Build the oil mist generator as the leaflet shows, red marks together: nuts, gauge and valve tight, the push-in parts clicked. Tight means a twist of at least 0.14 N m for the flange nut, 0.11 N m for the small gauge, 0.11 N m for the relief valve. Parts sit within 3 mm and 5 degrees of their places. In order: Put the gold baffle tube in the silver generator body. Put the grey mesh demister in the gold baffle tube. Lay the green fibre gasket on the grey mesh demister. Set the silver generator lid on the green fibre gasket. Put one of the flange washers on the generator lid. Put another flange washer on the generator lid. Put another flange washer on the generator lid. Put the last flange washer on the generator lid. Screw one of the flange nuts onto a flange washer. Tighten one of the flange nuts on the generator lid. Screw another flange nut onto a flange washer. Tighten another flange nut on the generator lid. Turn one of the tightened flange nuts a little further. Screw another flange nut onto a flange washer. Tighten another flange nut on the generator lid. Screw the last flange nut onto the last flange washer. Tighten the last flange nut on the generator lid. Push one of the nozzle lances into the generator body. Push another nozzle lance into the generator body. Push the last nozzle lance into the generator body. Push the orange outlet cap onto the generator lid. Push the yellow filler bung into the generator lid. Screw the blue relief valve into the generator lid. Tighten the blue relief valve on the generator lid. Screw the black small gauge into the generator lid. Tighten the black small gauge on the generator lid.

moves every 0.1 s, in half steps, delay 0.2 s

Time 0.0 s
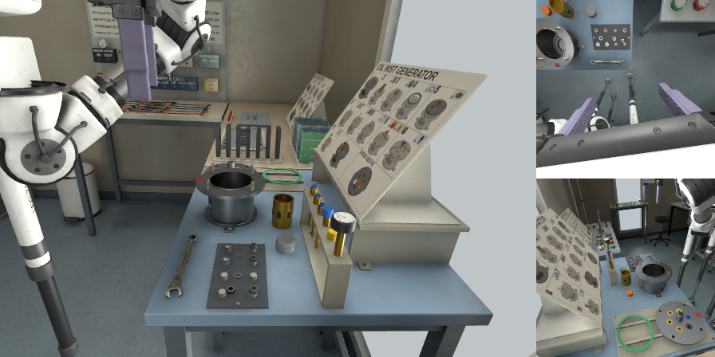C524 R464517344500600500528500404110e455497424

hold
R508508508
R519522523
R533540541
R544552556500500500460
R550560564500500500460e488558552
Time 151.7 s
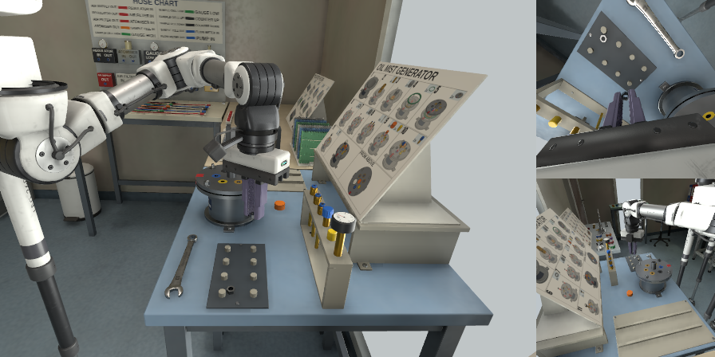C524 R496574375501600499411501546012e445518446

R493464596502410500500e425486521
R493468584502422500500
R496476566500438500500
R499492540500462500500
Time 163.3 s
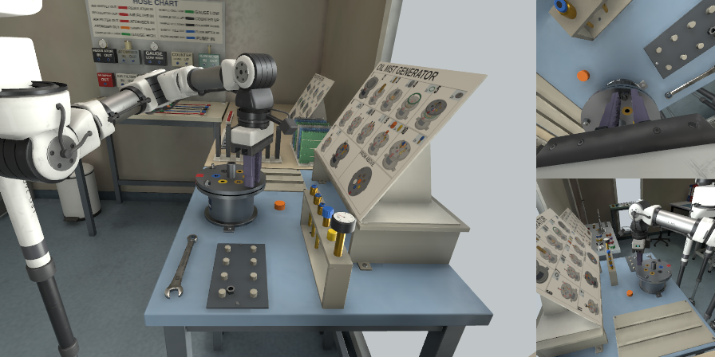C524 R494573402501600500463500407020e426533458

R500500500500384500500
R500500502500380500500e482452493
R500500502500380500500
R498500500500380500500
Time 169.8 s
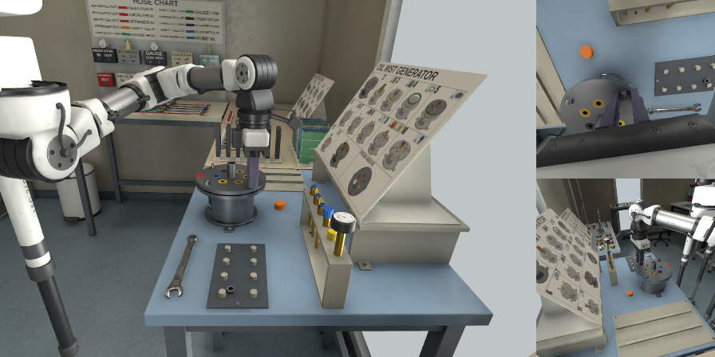C524 R494573402500600500528500404020e426531458

R500498500500380500500
R500500502500380500500
R500500500500380500500e492474494
R500500500500380500500e496486496
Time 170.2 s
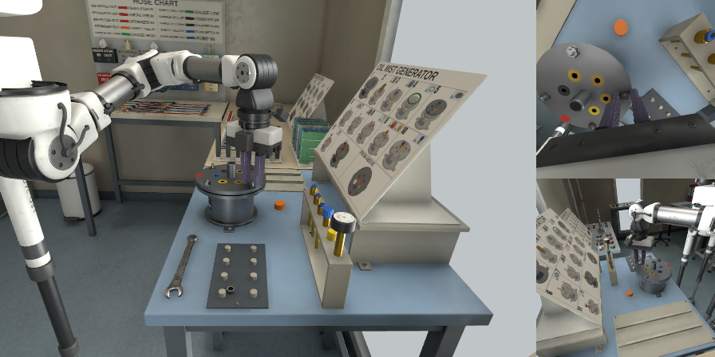C524 R494573402500600500591500459020e423521456

R500500500500380500500e502506502
R500500500500378500500
R500500500500380500500e500504502
R500500500500380500500e498498500
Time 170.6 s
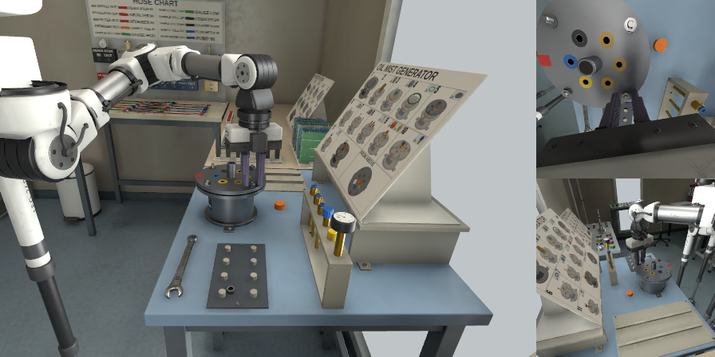C524 R494573402500600500590500544020e422518455

R500500500498380500500e500508502
R500500500500380500500e498494498
R500500500500380500500e502504500
R500500500500380500500e500500500
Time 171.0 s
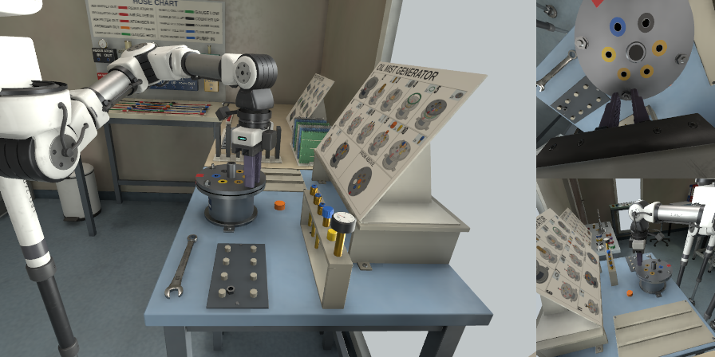C524 R494573402500600499524501597020e421517455

R500500500500380500500e502506502
R498500500500380500500e498498500
R500500500500380500500e500502500
R500500500500378500500e500496498
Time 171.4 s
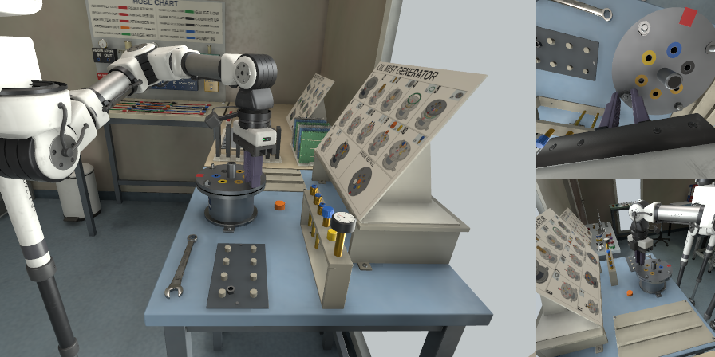C524 R494573402500600500441500581020e421518455

R500500500500380502500e502500500
R500500500500388502480
R500500500500428500500
R500500500
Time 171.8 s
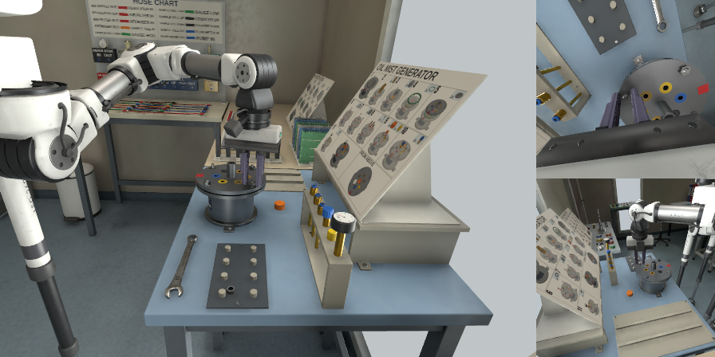C524 R494573402500600500400500508020e421517455

R500500500500496500500
hold
hold
R498500500500548500500e506528510
R498500500500596500500
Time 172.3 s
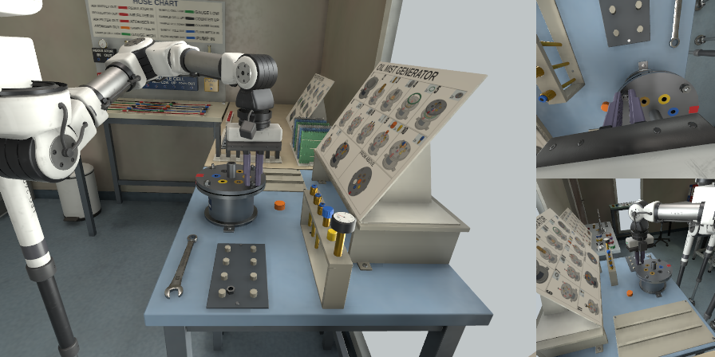C524 R494573402500600500401500486012e421514454

R498500500500620500500
R498500500500622500500
R500500498500620500500e516550511
R500500498500620500500
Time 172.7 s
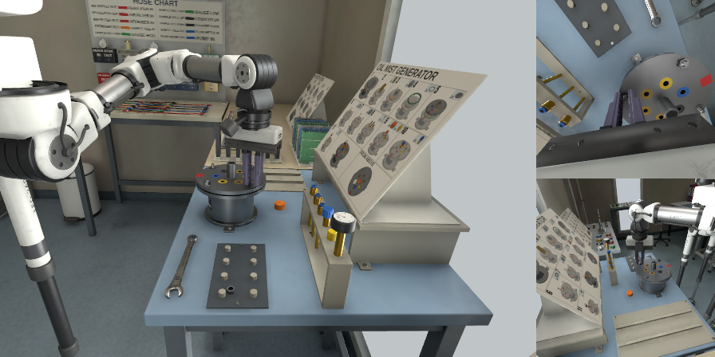C524 R494573402500600500408500540012e423521456

R500500498500620500500e506516502
R500500498500620500500e502504500
R500500498500620500500e500500500
R500500498500620500500e500500500
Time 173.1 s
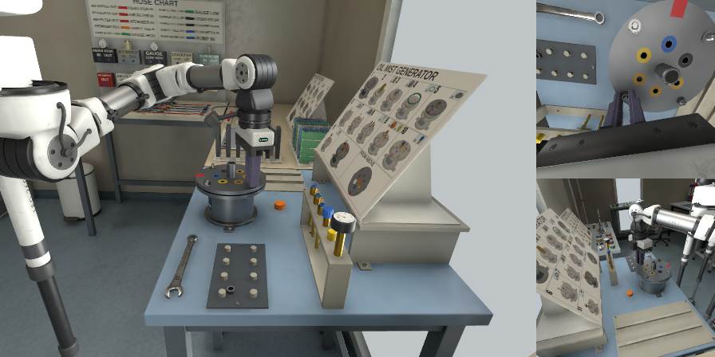C524 R494573403500600500471500596012e425529458

R500500498500620500500e504506500
R500500498500620500500e500498500
R500502498500622500500
R500500498500622500500e500494498
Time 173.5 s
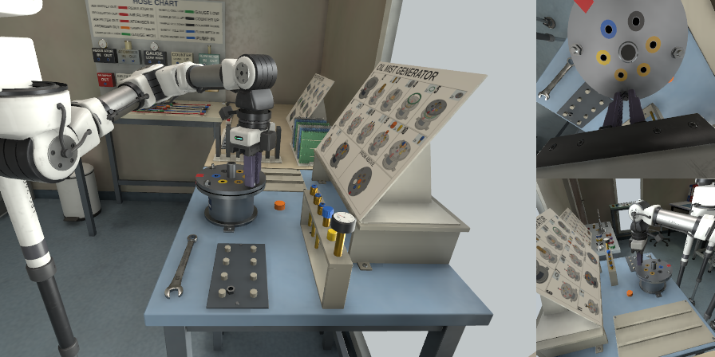C524 R494573403500600500555500584012e425530458

R500502496498620500500e498496500
R498502496498620500500e498492498
R498502496500620500500e500500500
R498502496500620500500e502506500
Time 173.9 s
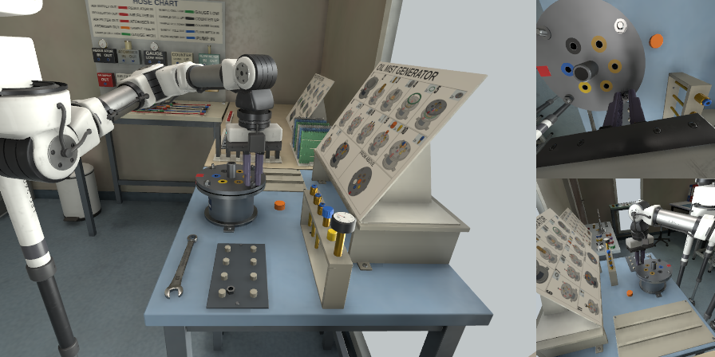C524 R494573403500600500599500512012e425529458

R498502496500620500500e500500500
R498502496500622502500
R498502498500622502500e498494500
R498502498500620502500
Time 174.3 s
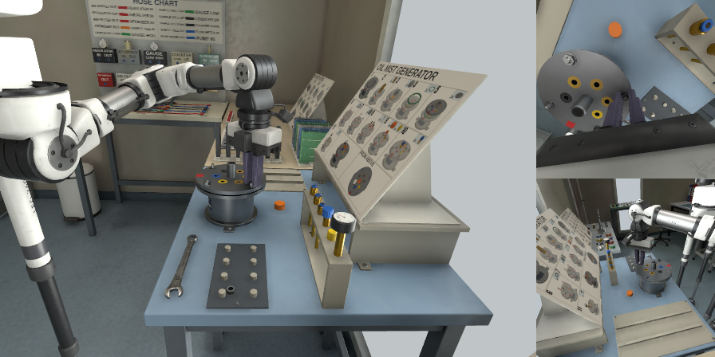C524 R494573403501600500573499432012e425529458

R498502498500620500500e506520502
R498502498500612500510
R498502498500572502508
R498502498500528502500
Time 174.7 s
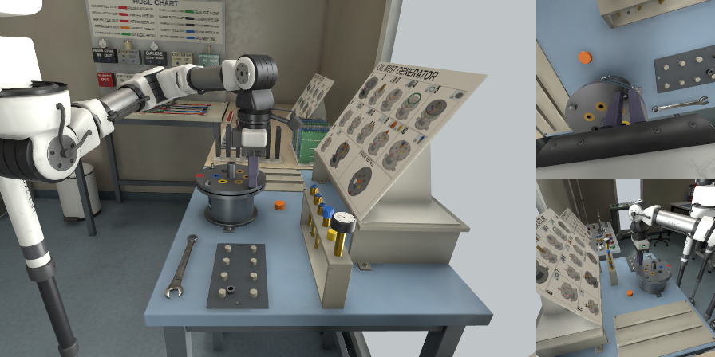C524 R494573403501600500494500400012e426532458

hold
hold
hold
R500500500500492500500
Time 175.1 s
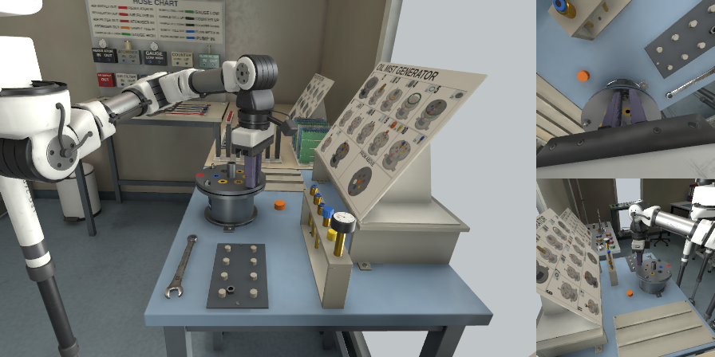C524 R494573403500600500463500407020e427534458

R500500500500454500500
R500500500500412500500
R500498500500388500500
R500498500500384500500
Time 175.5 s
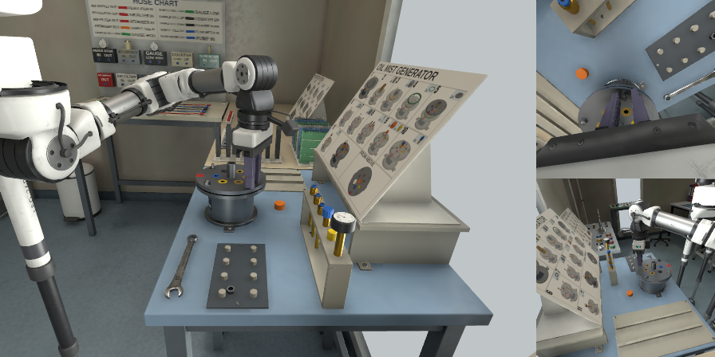C524 R494573402500600500475500403020e426533458

R500500500500384500500e484456493
R500500502500384500500
R500498500500386500500
R500500500500386500500
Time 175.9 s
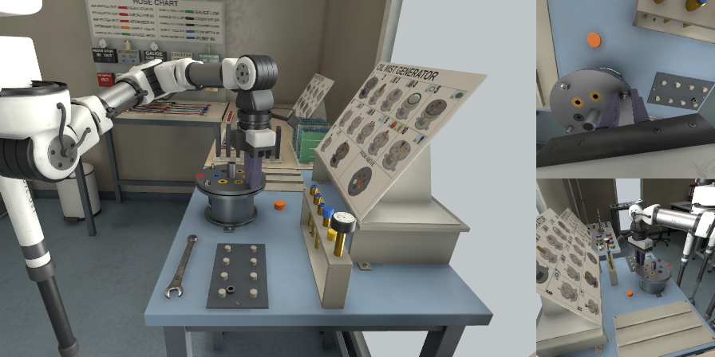C524 R494573402500600500554500416020e424525457

R500500500500384500500e492480496
R500500500500384500500e494488498
R500500500500384500500e500504502
R500500500500384500500e498498500
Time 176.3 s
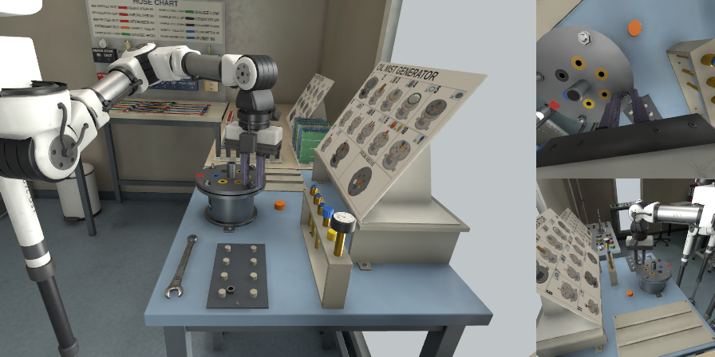C524 R494573402500600500599500484020e422518455

R500500500500386500500e500506502
R500500500500386500500e496496500
R500500500500384500500e502506502
R500500500500384500500e498496500
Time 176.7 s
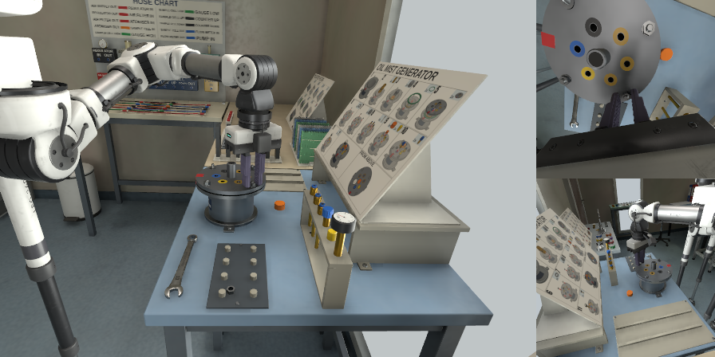C524 R494573402500600500578500562020e421517455

R500500500500386500500e500506502
R500500500500386500500e498494498
R500500500500384500500e500504502
R500500500500392500480e498498500
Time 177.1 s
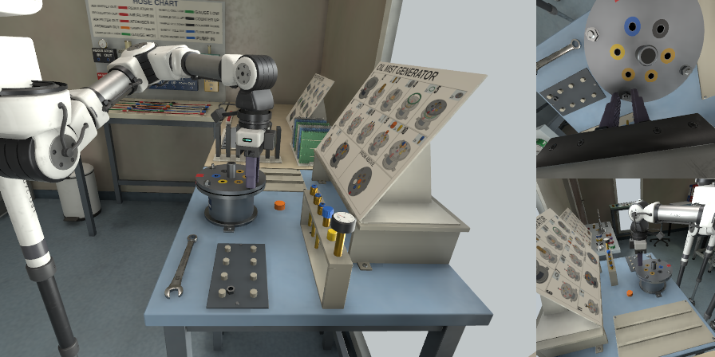C524 R494573402500600500506500600020e421518455

R500500500500430500500
hold
hold
hold
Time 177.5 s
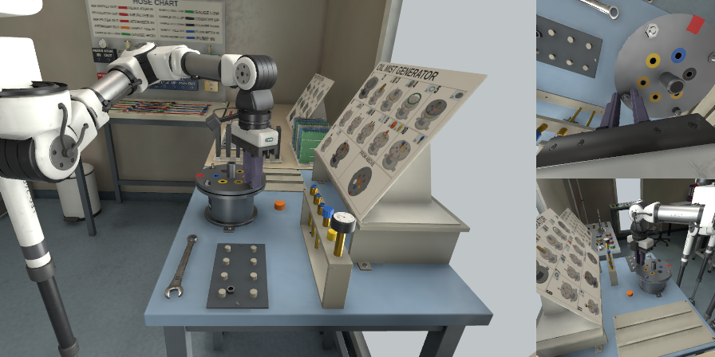C524 R494573402500600500440500580013e421517455

hold
R500500500500540500500
R500500500500582500500
R500500498500600500500
R500500498500600500500
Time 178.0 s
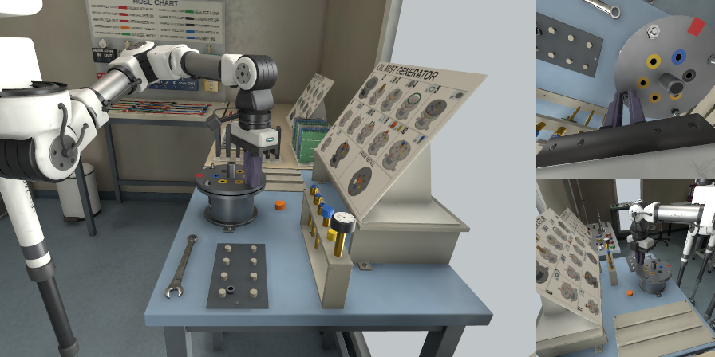C524 R494573402500600500446500584012e421518455

R500500498498602500500
R500500498498602500500
R500500498500602500500
R500500498500602500500e504510502
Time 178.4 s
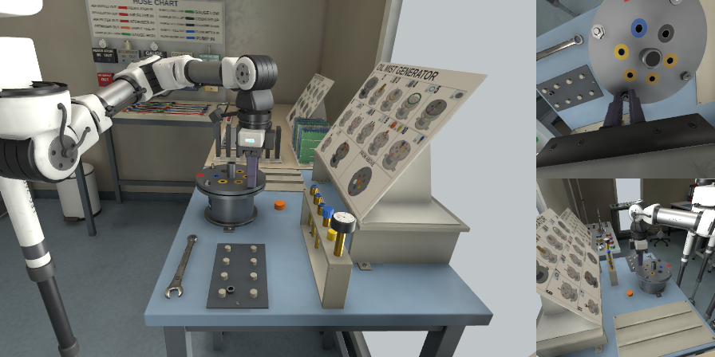C524 R494573403500600500517500599012e424525457

R500500498498602500500
R500500498498600500500e502510502
R500500496498600500500e498496500
R500500496498600500500
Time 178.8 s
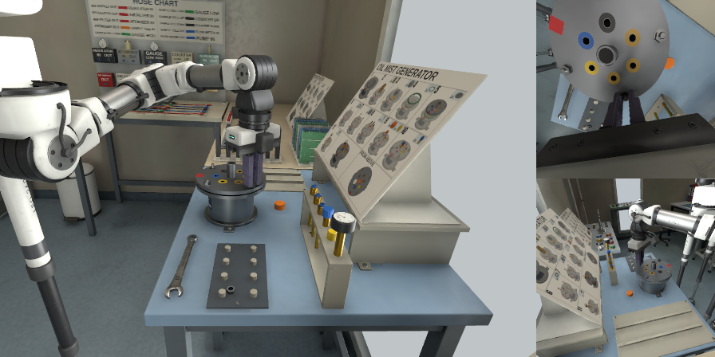C524 R494573403500600500579500562012e425530458

R498500496500590500500e504508500
R498500496500580500500e496486498
R498500496498574500500
R498502496498568500500
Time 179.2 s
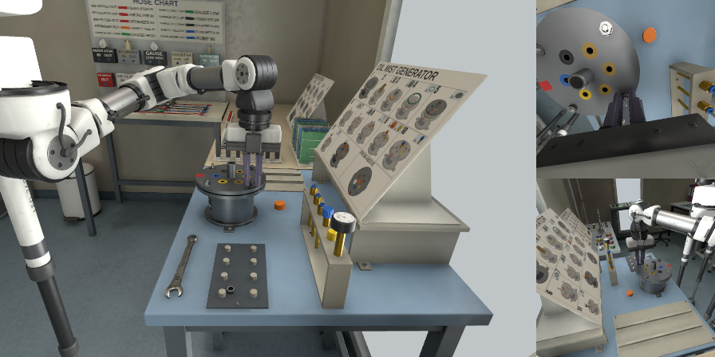C524 R494573403500600500600500497012e425531458

R498500496498542500500
R498500496498516500500
hold
hold
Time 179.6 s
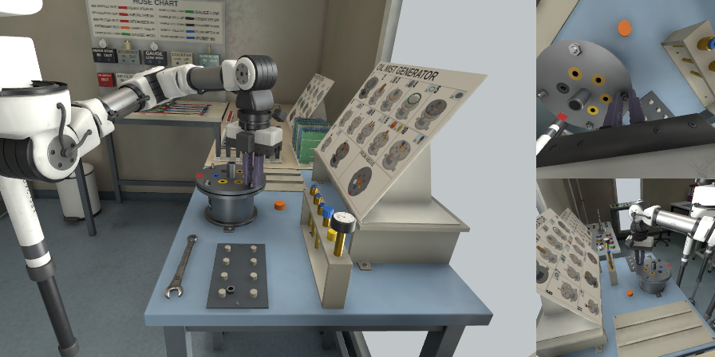C524 R494573403500600500589500454012e425531458

R498500496500520500500
R498500496500536500500e498490498
R498500496498528502500
hold
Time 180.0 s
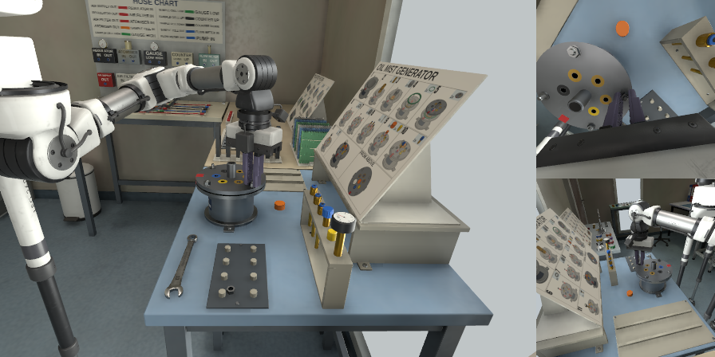C524 R494573403501600500586500449012e425531458

hold
R500500500500500500500
hold
hold
hold
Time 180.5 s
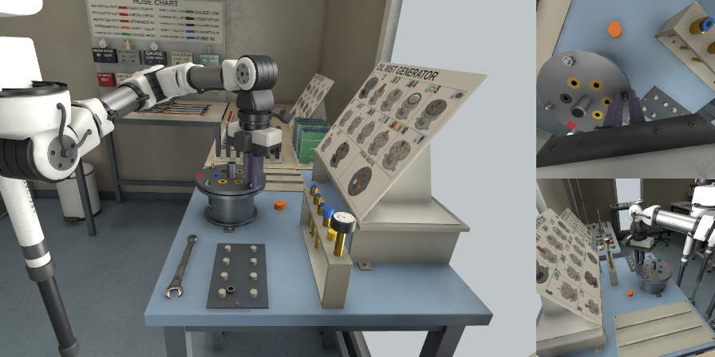C524 R494573403500600500579500439012e425530457

R500500500500500500510
R500500500500500500508
hold
hold
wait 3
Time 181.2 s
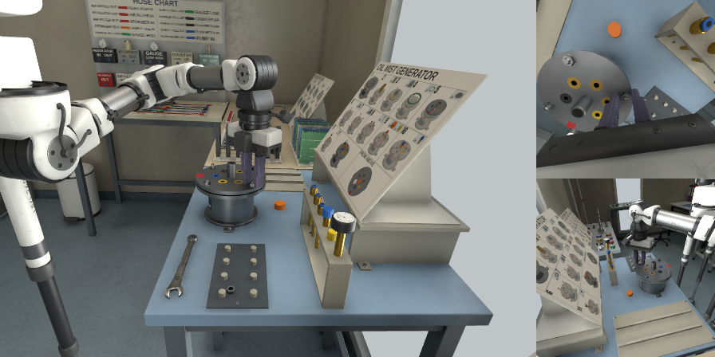C524 R494573403500600500579500439020e425530457

hold
R498486498500502500500
R498474496
R498470492500496500500
R498478488498484500500
R497494470500462500500
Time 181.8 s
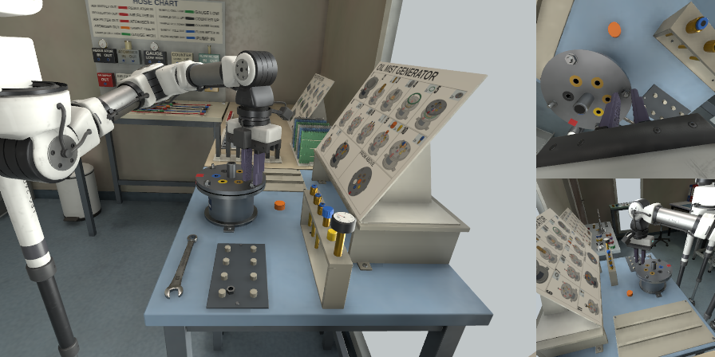C524 R494571402500600500579500438020e425529457

R496508452500438500500
R494520434500418500500
R495524426500406500500
R495524420498400500500
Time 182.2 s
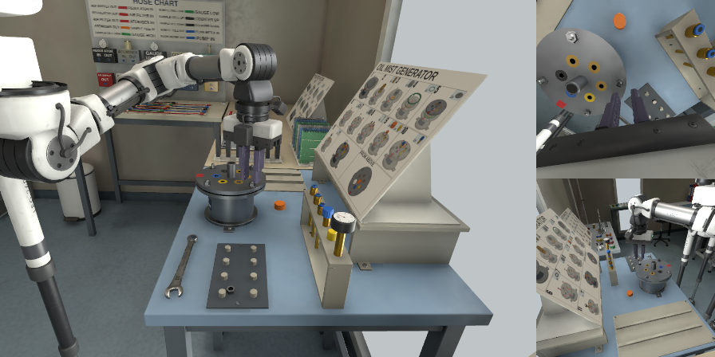C524 R493569396500600500592500461020e427524455

R493524420498400500500e549482474
R493524420500398500500e563514480
R493526420498398500500e567516472
R493526420498398500500e565510468
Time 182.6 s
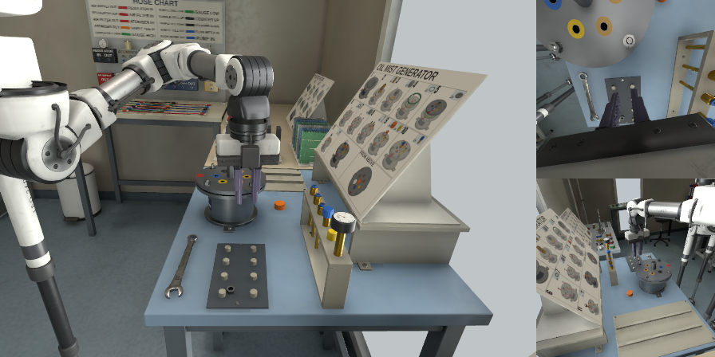C524 R492574380500600500596500529020e436516449

R493524420500398500500e567512464
R495526420500398500500e567508458
R495528424498400500500e564510456
R494536436498410500500e555518462
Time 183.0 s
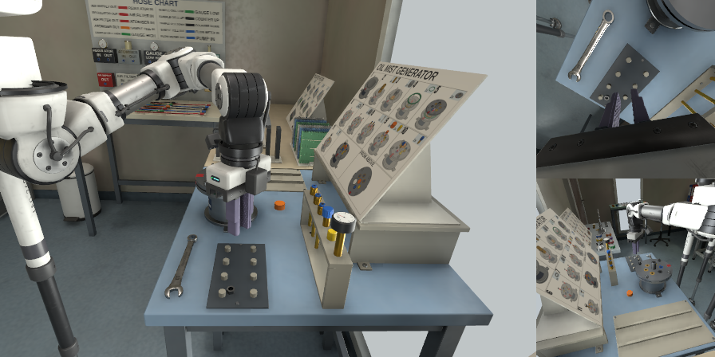C524 R491579363500600500551500586020e450519443

R494546452500422500500e543514467
R497548472500446500500
R498538488500470500500
R500522498500486500500
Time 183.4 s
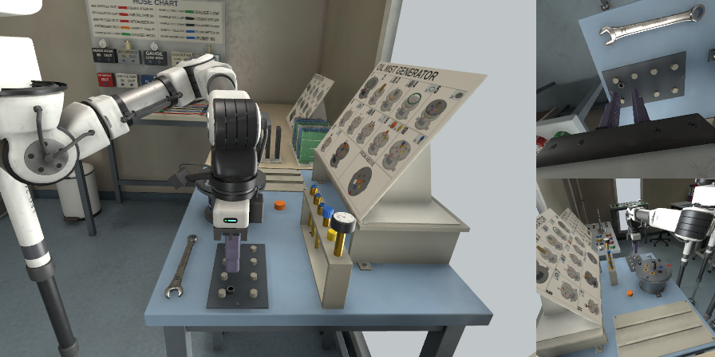C524 R490587350500600500488500599020e462521434

hold
hold
hold
hold
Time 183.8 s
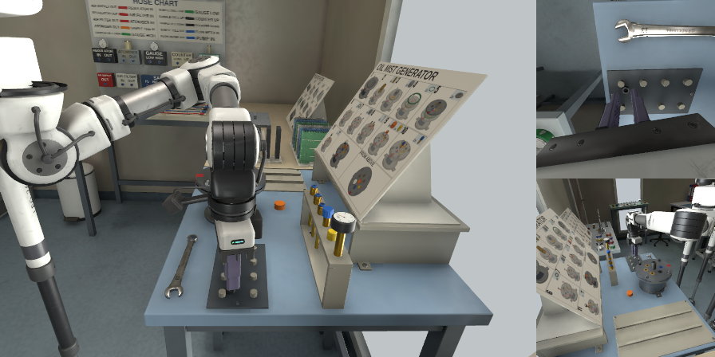C524 R490592348500600500474500597020e464522433

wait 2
R500512502500502500500
R500522504
R500526502
R500522500
R500514500
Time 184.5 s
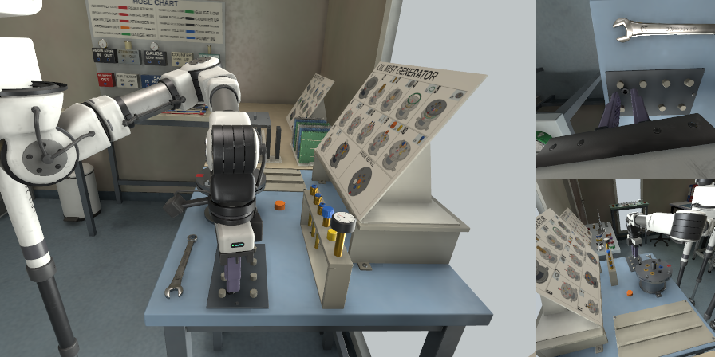C524 R490595348500600500475500597020e464523433

hold
hold
R500500500500500500497
hold
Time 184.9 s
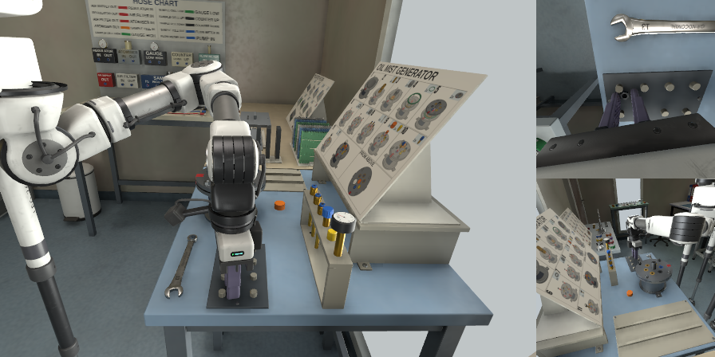C524 R490598349500600500475500597020e465524433

hold
R500500500500500500497
R500500500500500500497
R500500500500500500497
R500500500500500500497
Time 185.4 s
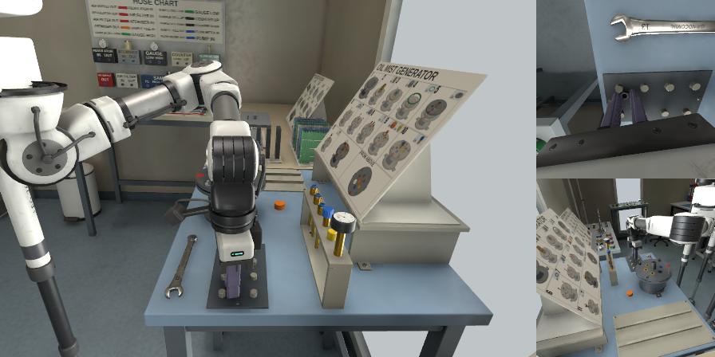C524 R490598349500600500475500597016e465524433

hold
R500500500500500500497
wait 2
R500476502500494500500
R498450506500486500500
R493428526500470500500
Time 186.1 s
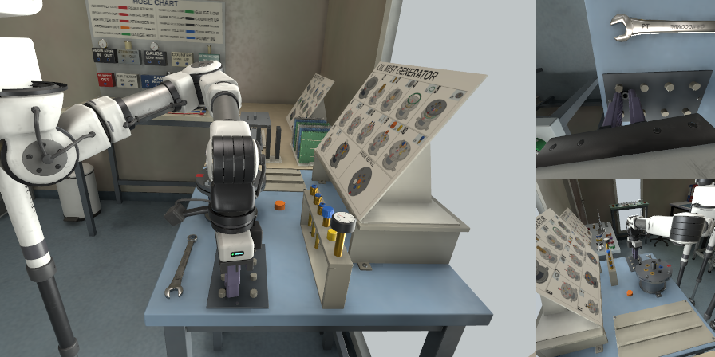C524 R490597349500600500475500597012e465524433

R486422550500454500500e445482542
R479434575500438500500e426502561
R477452593500430500500e404498569
R474462603500428500500
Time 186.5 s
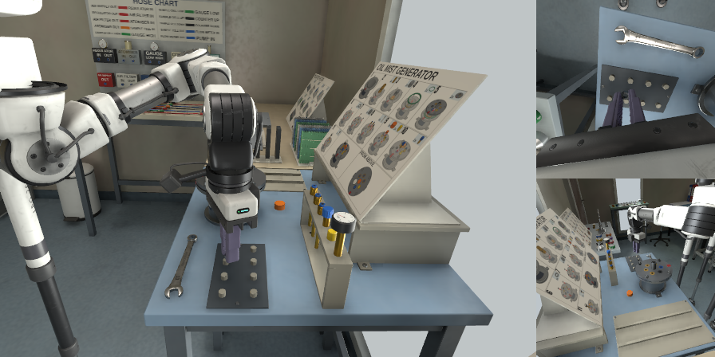C524 R487583356500600500451500587012e457519437

R472464603500430502500
R470466603500430502500
R472466603500430500500
R472466603500430500500e381490522
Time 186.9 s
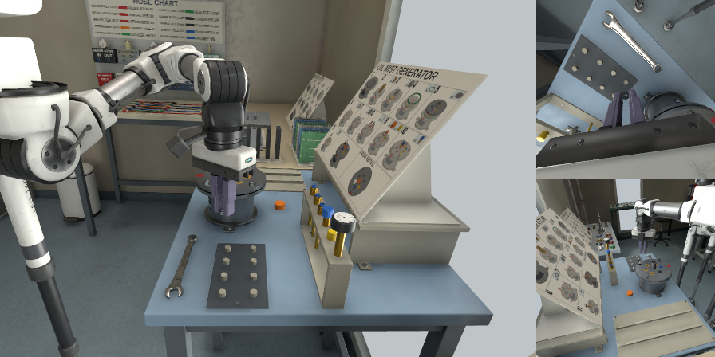C524 R482574377500600499414501551012e435517450

R472464603500430502500e385492514
R472466603500430502500e392488502
R472466605502430502500e396484494
R470466603502430502500e404484487
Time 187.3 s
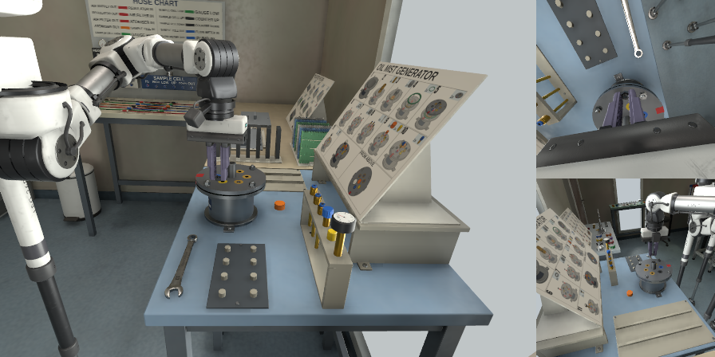C524 R476567399501600499400501501012e409514455

R473468599502432500500e422502491
R477486585500436500500e444522500
R482506567500446500500e460520501
R491526540500464502500e476510499
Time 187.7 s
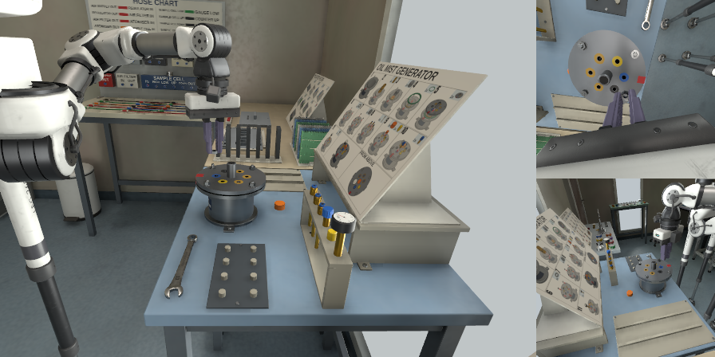C524 R469560419501600500412500453012e389512454

R495532518502480502500e488508502
R500524504502492500500e498506502
hold
hold
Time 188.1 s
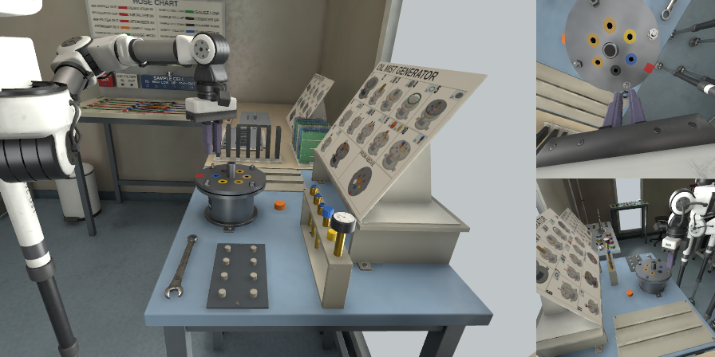C524 R467565427500600500426500433012e383516454

hold
hold
R500500500
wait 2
R498514496
R498526494
R498526494
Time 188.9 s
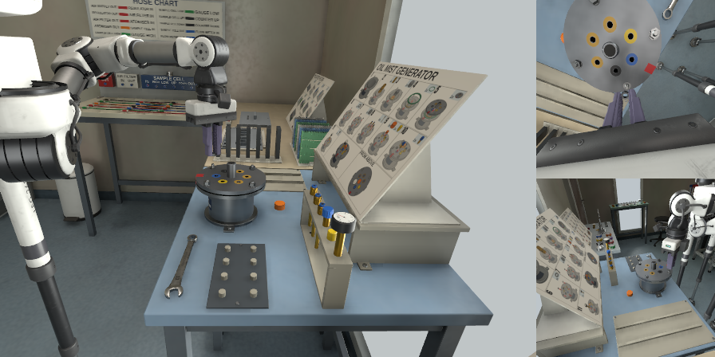C524 R467566427500600500426500433012e383516454

R500520498
R500516500
R500516500
hold
